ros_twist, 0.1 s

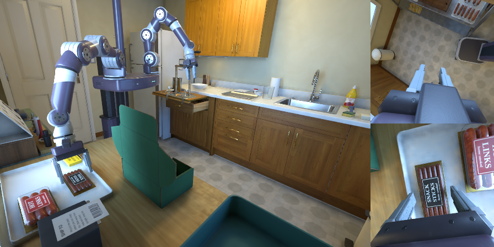R 283 -648 33, 32 -9 -94, -30 -95 -1, 88. L 388 198 341, 28 -29 -92, -96 0 -29, 38. Base. Camera 896 -1006 469, -39 86 -34, 90 42 4

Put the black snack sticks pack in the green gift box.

right_twist: {linear: {x: 0.011, y: 0.000, z: -0.034}, angular: {x: 0.00, y: 0.00, z: 0.00}}
right_gripper: {position: 0.088}
left_twist: {linear: {x: 0.002, y: 0.004, z: -0.001}, angular: {x: 0.00, y: 0.00, z: 0.00}}
left_gripper: {position: 0.038}
cmd_vel: {linear: {x: 0.000, y: 0.000}, angular: {z: 0.00}}
